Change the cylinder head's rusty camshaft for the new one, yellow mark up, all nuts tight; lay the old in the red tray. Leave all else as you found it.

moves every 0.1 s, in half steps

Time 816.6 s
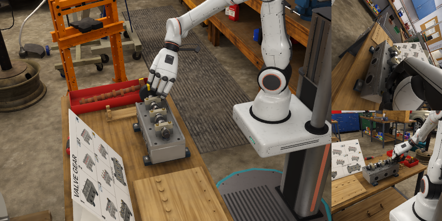C534 R479709586463593497495495400001t524550655i526583656m509561604r486557594l470556584e580598585

R498506496
R502496496i499502501
R504484494m499502502
R508472494i499501501
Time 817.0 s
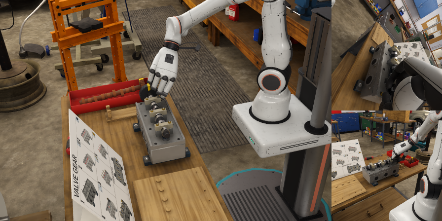C534 R479707586465594500494498400002t524550655i525585657m509563606r486557594l470556584e582598584

R510466496m499500500
R512470498i500499500m500499499
R506482500i500498499
Ri501498499
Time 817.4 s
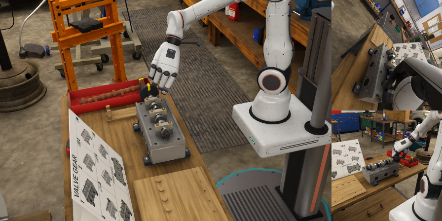C534 R481702586465594501494499400002t524550655i525584657m508562605r486557594l470556584e586597582

hold
Rm499500500
R502496500500502498500
R504480502500508492500
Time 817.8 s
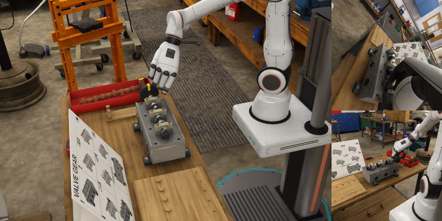C534 R481701586467594502493499400001t524550655i526584657m508562605r486557594l470556584e586597582

R506462502500518486500
R508450502498534480500
R508450504494548478500
R506466504492564482500
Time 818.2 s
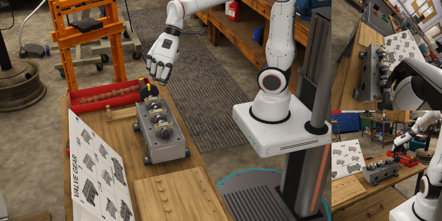C534 R483691587482598506463499407001t524550655i526584657m508562605r486557594l470556584e592597579

R506486504494574486500
R506496502494574492500i501500500
R506498502494570496500
R506498502494566496500
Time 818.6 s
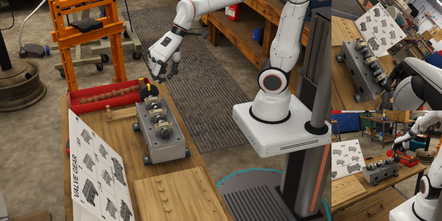C534 R485691588495600507420500440001t524550655i527584657m508562605r486557594l470556584e604598575

R506498502494562498500
R506498502496558498500i499500500
R506498502496554498500
R504498502494550500500
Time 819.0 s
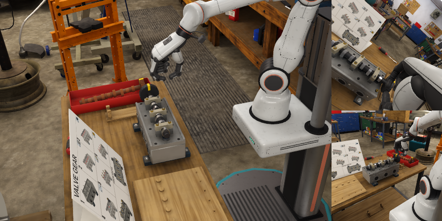C534 R487690588500600503402500480001t524550655i526584657m508562605r486557594l470556584e614599573

R506500504494548500500
R506500502494548500500
R504502502492550502500
R504504504490550502500
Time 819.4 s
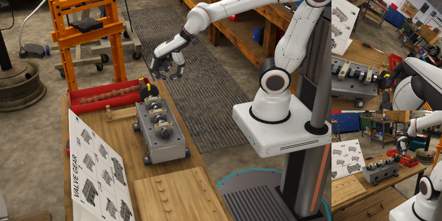C534 R488690588499600495402500518001t524550655i526584657m508562605r486557594l470556584e620601574

R504506504488550502500
R504506502488550504500
R504508502490548506500
R504508502490548508500
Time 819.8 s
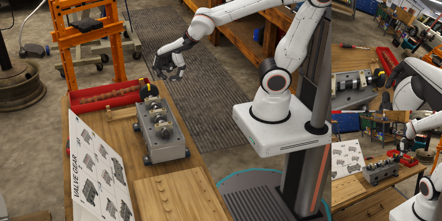C534 R488691588491599486415500553001t524550655i526584657m508562605r486557594l470556584e623602576

R504508502490550508500
R506508502490550508500
R506508500490552510500
R506510500492556510500
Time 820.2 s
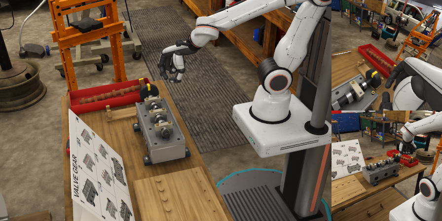C534 R488693588477596484443500582001t524550655i526584657m508562605r486557594l470556584e625603580

R504512498492556512500
R502518498494556516500
R500528496494552520500
R496542494496534518500
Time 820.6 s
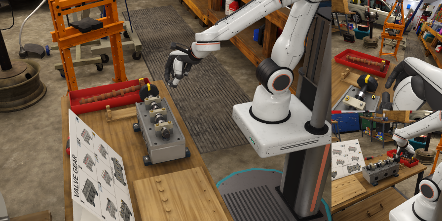C534 R487697588459591491479500598001t524550655i526584657m508562605r486557594l470556584e618601585

R492554496498514514500
R492546496498502512500
R496532498498500510500
R500516500
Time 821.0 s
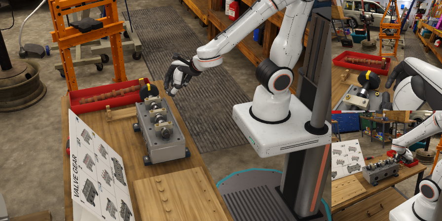C534 R485705587451587492483500598001t524550655i526584657m508562605r486557594l470556584e612599584

R500504500
hold
Ri501500500m499500500
hold
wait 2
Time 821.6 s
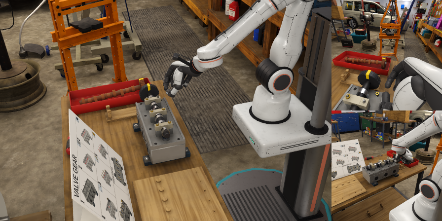C534 R485705587451587492483500598001t524550655i527584657m507562605r486557594l470556584e612599584

R498502500m501500500
hold
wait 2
Ri499500500
R498502500m501500500
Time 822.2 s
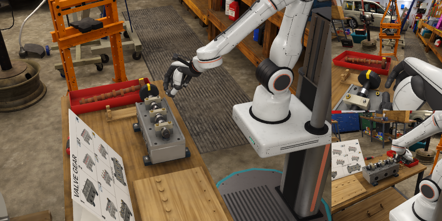C534 R485706587451587492483500598001t524550655i527584657m508562605r486557594l470556584e611599584

R494506500
R492508500i499500500
R492506500
R492506500
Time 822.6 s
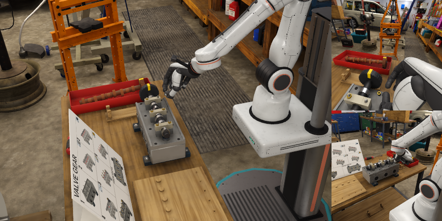C534 R484707587451587492483500598001t524550655i526584657m509562605r486557594l470556584e609598583

R492506500
R492506500498502500500
R492508498
R494508498500500500500
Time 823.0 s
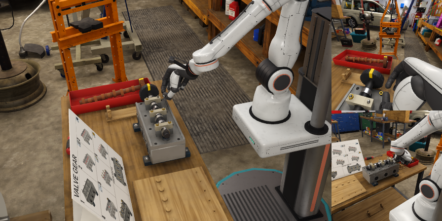C534 R482709587451587491484501599001t524550655i526584657m509562605r486557594l470556584e605598582

R494508500
R494508500
R494510500
R496508500
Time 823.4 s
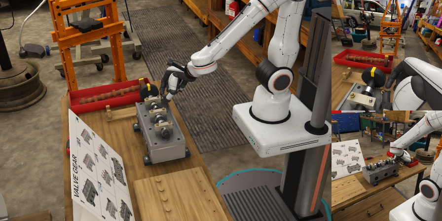C534 R480711586451587491483500599001t524550655i526584657m509562605r486557594l470556584e602597581

R496508500
R496508500
R494510500
R494508500
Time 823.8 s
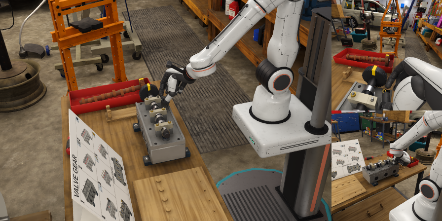C534 R479713586451587491483500599001t524550655i526584657m509562605r486557594l470556584e600597581

R496508500
R498504500
hold
hold
Rt500503500i500497500
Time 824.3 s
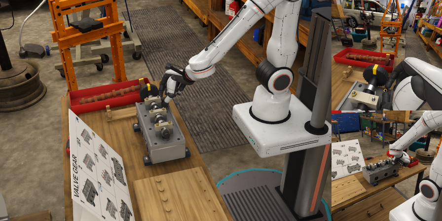C534 R479714586451587491483500599001t524550655i526584657m509562605r486557594l470556584e598597580

Rt500505500i500495500
Ri500495500
Rt500504500i501494500
Rt500503500i501494500
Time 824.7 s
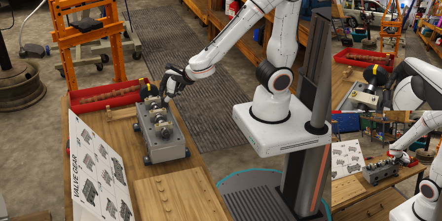C534 R479714586451587491483500599000t525555655i526578657m509562605r486557594l470556584e598597580

Rt500499500i500499499
Rt500502499i500497498m500500498r500501497l500500498
Rt500502499m500500496r500500496l500500497
Rm500500495r500500496l501500496
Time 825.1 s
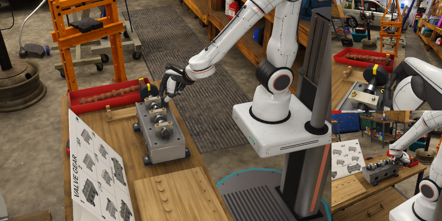C534 R479714586451587491483500599000t524556654i527575656m509562602r486557591l470556582e598597580

Rm500500495r500500496l501501497
Rm500500496r500501497l500501497
Rr500501497
Rm500500498
R502498500
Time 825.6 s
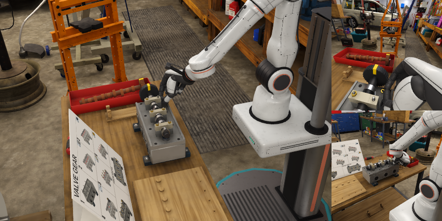C534 R479714586451587492483500599000t524557654i527575656m509562598r486558587l469557579e598597580

R506490500r499501499
R510480502
R518464504500500498500
R524452506502498494500l501500499
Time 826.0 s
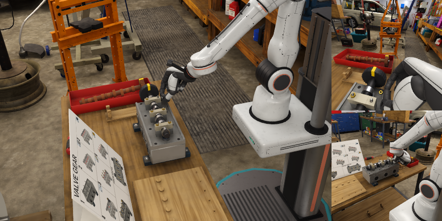C534 R481710586451587492483500599000t524557654i527575656m509562597r486559586l469557578e604597582

R520450508504494482500
R512456508506490470500
R506462506508486462500
R504466504508484462500
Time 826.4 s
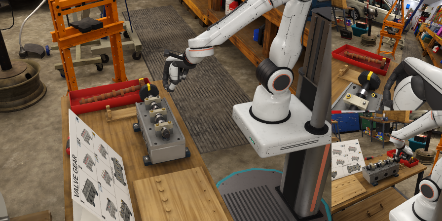C534 R485700588469595493476500597000t524557654i527575656m509562597r486559586l470557578e609598582

R502468506510472464500
R500472508512456468500
R500480510510442480500
R498488510506432492500
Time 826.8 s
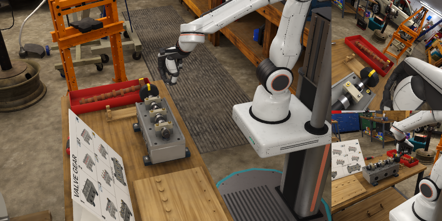C534 R487695589494600495448501585000t524557654i527575656m509562597r486559586l470557578e609598581

R498492510504432496500
R498494508504440498500
R496494508502444500500
R498496506502450500500
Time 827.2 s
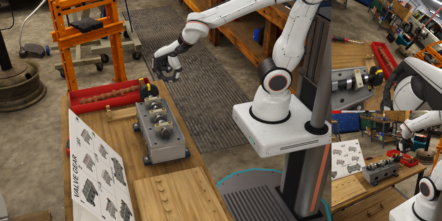C534 R486694591499600496414501551000t524557654i527575656m509562597r486559586l470557578e616600578

R498494506502456502500
R498496506502460502500
R498496506502462502500
R500500506500462500500
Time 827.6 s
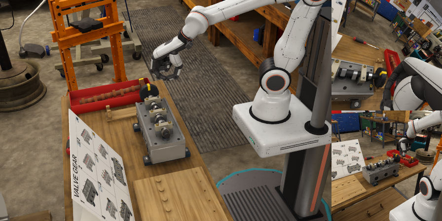C534 R486693592500600499402500521000t524557654i527575656m509562597r486559586l470557578e617600575

R502502508500462500500
R506504512500464502500
R510508514500466502500
R514512516498464500500
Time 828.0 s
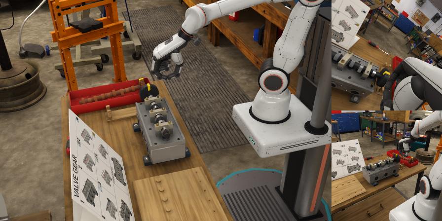C534 R487694595499600501400500493000t524557654i527575656m509562597r486559586l470557578e614599572

R518514518498460498500
R518514520500458500500
R520518522500454500500
R522518522498452500500
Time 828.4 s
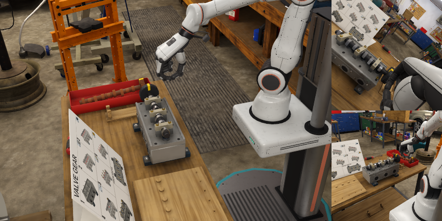C534 R491697599499600501408499461000t524557654i527575656m509562597r486559586l470557578e606598572

R514512516498466498500
R506506508
hold
hold
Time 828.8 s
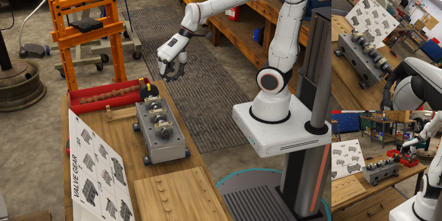C534 R493699601499600500415499448000t524557654i527575656m509562597r486559586l470557578e601597574

hold
Rt507504501i499509506m500500503
Rt539522499i496547516m498503535r500495513l501498504
Rt559542487i500593506m496549577r498516562l500500531
Rt556560469i505608481m494627563r490581583l487536566
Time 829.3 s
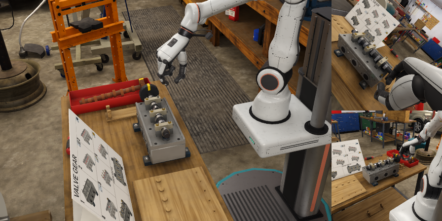C534 R493699601500600500415500448000t548567657i523603670m508560617r486555593l470555580e601597574

R500498500t526566454i511575472m499650512r488644542l472597553
Rt496553460i508549475m501607471r492626497l473612515
Rt490528477i505527480m502555477l482571489
Rt490509496i502504496m501551479l498521488
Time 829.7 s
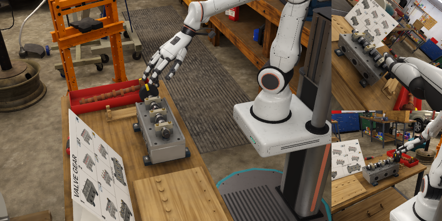C534 R495698603498600500414499449006t584644606i533695646m507649682r475696648l443662633e602597573

Rt497492511i504490509m500501498r501481513l501498501
Rt488481521i507475520m500429476r506406522l508454516
Rt475472523i507468523m501410429r510360475l521401492
Rt470477515m501424412r509385426l524398450
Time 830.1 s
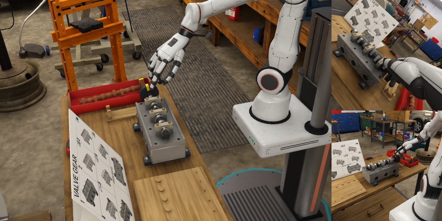C534 R492699600500600500414500448000t570627627i540674663m507581658r481604667l459614648e601597574

Rt476487508i502486507m501476434r505449418l510439431
Rt489497501i500490504l506487454
Rt497497499m500500493r500501487l505502484
Rt500497499r500500496l502501495
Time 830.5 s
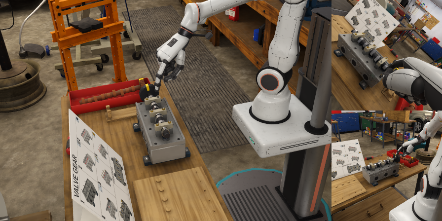C534 R492699601500600500415500448000t547616633i541657671m508557592r486553585l467553581e601597574

R502508500t500495501
R504516502t501497502
R506522504t499498501
R506524504
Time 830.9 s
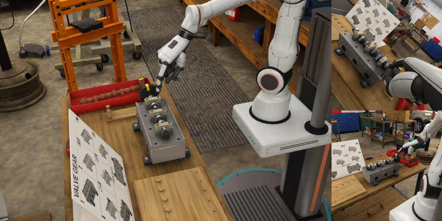C534 R493702601500600500415500448000t547611634i541656672m508557591r486553583l469553577e600597574

R504524502
R502522500
R502518500
R502514500
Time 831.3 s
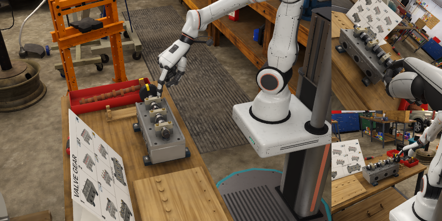C534 R494707601500600500415500448000t546611634i541656672m508557591r486553583l469553577e598597576

hold
R500502500
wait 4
R500502500
hold
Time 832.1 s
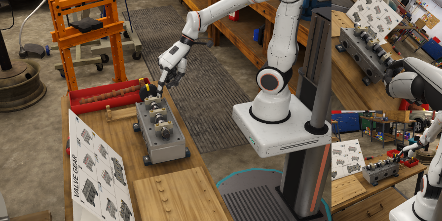C534 R494708601500600500415500448000t546611634i541656672m508557591r486553583l469553577e598597576

R500502500
R500502500
R500504500
hold
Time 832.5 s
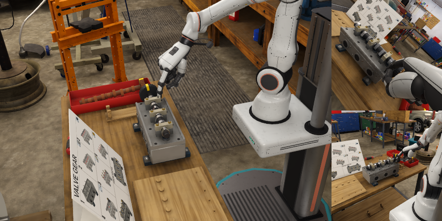C534 R494708601500600500415500448000t546611634i541656672m508557591r486553583l469553577e597597576

R502502500
R502502500
R500502500
R500502500
